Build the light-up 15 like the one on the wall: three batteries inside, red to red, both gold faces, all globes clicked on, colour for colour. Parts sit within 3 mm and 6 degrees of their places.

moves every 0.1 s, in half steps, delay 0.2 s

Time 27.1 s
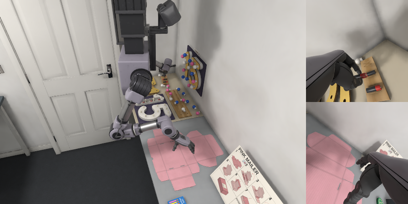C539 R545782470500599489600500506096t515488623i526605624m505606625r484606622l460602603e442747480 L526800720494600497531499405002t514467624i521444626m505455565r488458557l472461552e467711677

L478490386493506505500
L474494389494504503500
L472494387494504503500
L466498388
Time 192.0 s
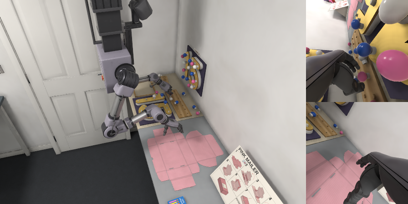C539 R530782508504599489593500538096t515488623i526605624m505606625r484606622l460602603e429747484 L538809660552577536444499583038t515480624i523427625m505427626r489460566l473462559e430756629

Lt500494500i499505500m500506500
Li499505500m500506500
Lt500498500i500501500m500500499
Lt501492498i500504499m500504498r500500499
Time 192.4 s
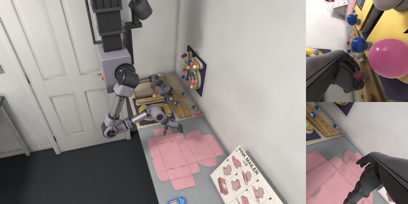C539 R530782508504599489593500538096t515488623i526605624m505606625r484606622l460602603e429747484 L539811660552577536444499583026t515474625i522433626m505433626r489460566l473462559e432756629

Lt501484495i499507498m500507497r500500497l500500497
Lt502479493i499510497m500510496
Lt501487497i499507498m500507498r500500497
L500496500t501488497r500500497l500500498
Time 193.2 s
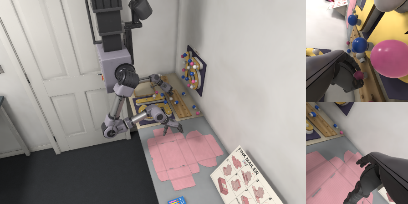C539 R530782508504599489593500538096t515488623i526605624m505606625r484606622l460602603e429747484 L539808660552577536444499583023t515472624i522434625m505434625r489460561l473462555e430756629

L436422473500492500500t501486496i499508498l500499498
L416442465500492500500t501484495m500508497r500499498l500499498
L403462459500492500500t501482494i499509497m500509496r500499498l500499498
L401476457500492498500t501481494i499510497m500510496
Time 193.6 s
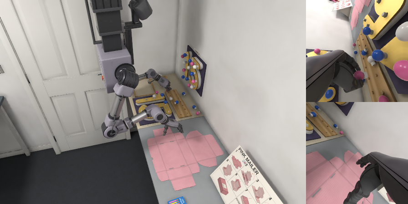C539 R530782508504599489593500538096t515488623i526605624m505606625r484606622l460602603e429747484 L529792656551577539440499580023t515472624i522434625m505434625r488459558l473461553e415756626

L397488454500492498500r500499499l500499499
L395496454500492500500
L393502455500492500500
L399508456500494500500
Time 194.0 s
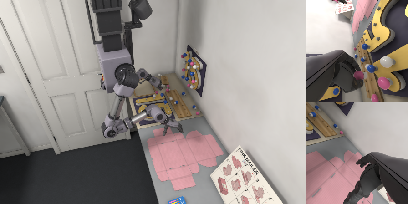C539 R530782508504599489593500538096t515488623i526605624m505606625r484606622l460602603e429747484 L508787648549577542435500576023t515472624i522434625m505434625r488458556l472460551e393750616

L405526459500494500500
L418542465500494500500
L444552476500494500500
L474548489
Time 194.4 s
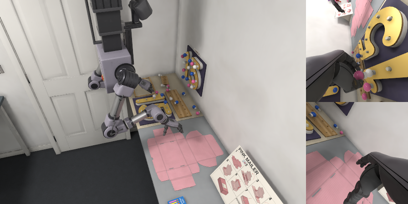C539 R530782508504599489593500538096t515488623i526605624m505606625r484606622l460602603e429747484 L487791639547577544432500573023t515472624i522434625m505434625r488458556l472460551e375738605

L496534499
L500518500
L500506500
hold
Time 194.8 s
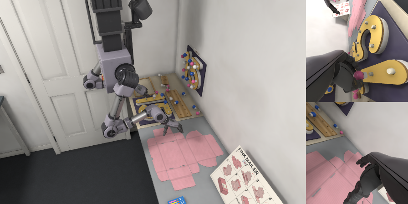C539 R530782508504599489593500538096t515488623i526605624m505606625r484606622l460602603e429747484 L482799637546577545430500572023t515472624i522434625m505434625r488458556l472460551e374737603

hold
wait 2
L500502498
L498504498498500502500
L498504498
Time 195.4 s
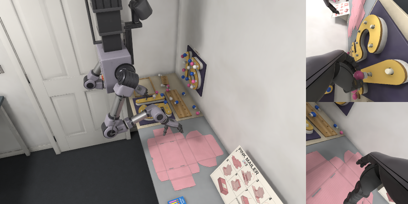C539 R530782508504599489593500538096t515488623i526605624m505606625r484606622l460602603e429747484 L482799637546577545430500572023t515472624i522434625m505434625r488458556l472460551e374737603

L500506498
L500506498t503482494m500509497r500499500
L500506500
L500508500t502485496i499508498m500508498
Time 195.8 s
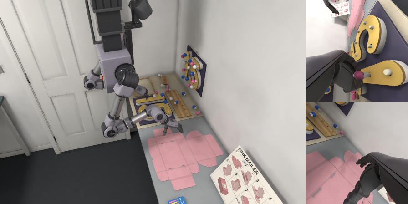C539 R530782508504599489593500538096t515488623i526605624m505606625r484606622l460602603e429747484 L482801637545577544430500572023t515472624i522434625m505434625r488457556l472460551e375737602

L500510500t501488497i499507498m500507498
L500510500
L500510500
L500508500t501487497
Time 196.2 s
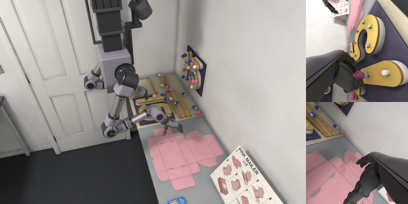C539 R530782508504599489593500538096t515488623i526605624m505606625r484606622l460602603e429747484 L481803637545577544430500572023t515473624i522434625m505434625r488457556l472460551e375738603

hold
hold
hold
L500500500t501493498i500503499m500503499
Lt500500499i500501500m500501500
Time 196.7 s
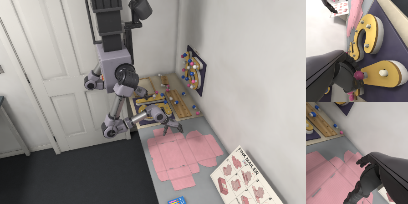C539 R530782508504599489593500538096t515488623i526605624m505606625r484606622l460602603e429747484 L481804637545577544430500572024t515473624i522434625m505434625r488457556l472460551e375738603

Lt500501500i500499500m500499500
hold
Lt500501500i500499500m500499500
Li500498500m500498500
Lt500505500i500495500m500494500
Lt500504500r500502504l500501504
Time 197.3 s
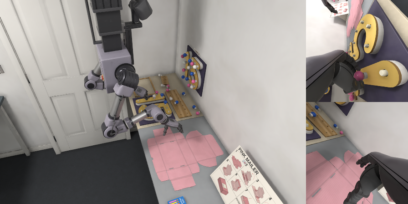C539 R530782508504599489593500538096t515488623i526605624m505606625r484606622l460602603e429747484 L481804637545577544430500572027t515475624i522433625m505433626r488457556l472460551e375738603

Lt500503500r500501505
Lm500499500r500501505l500501504
L502488498t500502500i500498500m500498500r500501505l500501504
L505468493498500502500i500498500r500501505l500501504
